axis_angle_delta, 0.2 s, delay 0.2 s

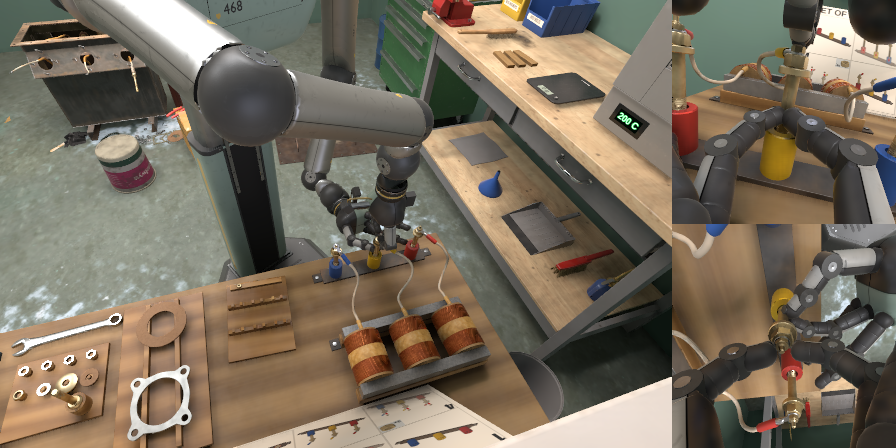R 436 48 121, -3 0 -100, -88 47 3, 10, tips 0 -15 129, 23 95 136, 0 13 131, -23 95 136. L 420 55 63, 94 -28 19, -31 -95 10, 0, tips 0 7 143, 23 -95 135, 0 -6 148, -23 -95 135. Base. Camera 728 -372 762, -46 44 -77, 67 74 3

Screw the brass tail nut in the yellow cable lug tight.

right position: 0.1 -0.2 -0.1; rotation: 0.04 0.01 1.00 53.1; gripper: 1.0; thumb: 0.0 0.0 0.0; index: 0.0 0.7 -0.6; middle: 0.0 0.0 0.0; ring: 0.0 0.8 -0.7
left position: 1.0 -0.4 0.1; rotation: -0.84 0.18 0.52 0.2; gripper: 0.0; thumb: 0.0 -0.4 -0.1; index: 0.0 0.0 0.0; middle: 0.0 1.3 -0.5; ring: 0.0 0.0 0.0
base: 0.0 0.0 0.0
